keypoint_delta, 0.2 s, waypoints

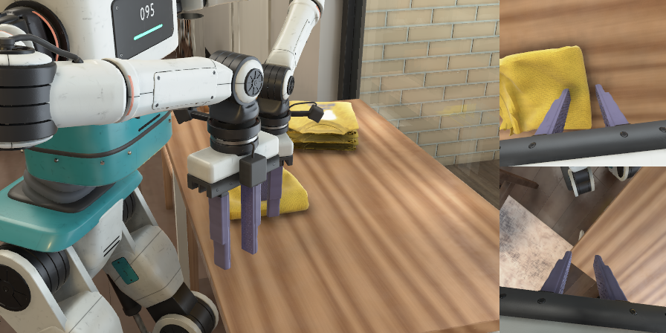R -22 495 764, 0 100 0, 70 0 72, 43. L 35 607 1116, -2 100 8, 26 8 -96, 49. Base. Camera 638, 0 43 90, 100 0 0

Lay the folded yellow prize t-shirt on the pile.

L500510499500500500500500500 B500500500
